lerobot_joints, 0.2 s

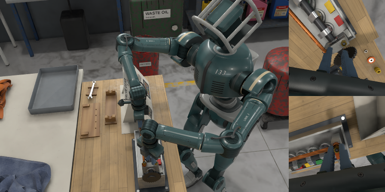R joints 104 36 -111 107 -82 76 106, 433 -137 184, 0 -1 -100, -62 -78 1, 12. L joints 86 18 -83 74 -95 94 -117, 534 67 199, -1 -2 -100, -13 99 -2, 22. Torso joints 433. Base. Camera 968 645 1257, -43 -59 -68, -78 63 -5
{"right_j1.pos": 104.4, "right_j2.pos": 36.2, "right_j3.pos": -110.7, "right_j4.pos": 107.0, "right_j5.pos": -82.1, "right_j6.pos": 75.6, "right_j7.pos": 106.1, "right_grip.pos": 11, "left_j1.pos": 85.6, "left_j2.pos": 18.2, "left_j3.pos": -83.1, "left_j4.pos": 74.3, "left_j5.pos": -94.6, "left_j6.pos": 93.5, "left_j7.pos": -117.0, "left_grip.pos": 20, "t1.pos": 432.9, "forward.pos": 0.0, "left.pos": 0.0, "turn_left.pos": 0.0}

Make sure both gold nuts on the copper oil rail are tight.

{"right_j1.pos": 104.6, "right_j2.pos": 36.0, "right_j3.pos": -111.0, "right_j4.pos": 106.9, "right_j5.pos": -81.9, "right_j6.pos": 75.4, "right_j7.pos": 118.6, "right_grip.pos": 0, "left_j1.pos": 85.7, "left_j2.pos": 17.3, "left_j3.pos": -82.9, "left_j4.pos": 72.7, "left_j5.pos": -94.7, "left_j6.pos": 93.5, "left_j7.pos": -112.2, "left_grip.pos": 20, "t1.pos": 432.9, "forward.pos": 0.0, "left.pos": 0.0, "turn_left.pos": 0.0}
